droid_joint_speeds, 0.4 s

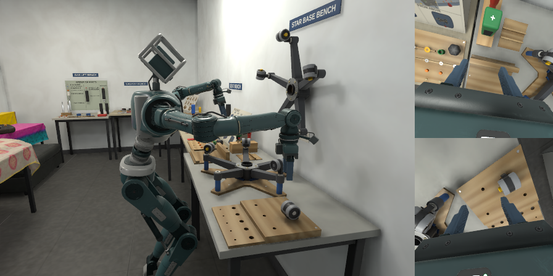R joints 85 68 -79 70 -94 93 21, 492 -521 162, 4 0 -100, -34 -94 -1, 68. L joints 110 65 -92 106 -88 91 -139, 475 323 276, 28 0 -96, 0 -100 0, 64. Torso joints 344. Base. Camera 29 -1299 500, 19 95 -23, 98 -20 0

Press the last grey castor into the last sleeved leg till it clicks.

[-0.19, -0.13, 0.00, -0.75, 0.04, -0.27, -1.32, 0.39, 0.00, 0.00, 0.00, 0.00, 0.00, 0.00, 0.00, 0.42, 0.000, 0.000, 0.000, 0.000]
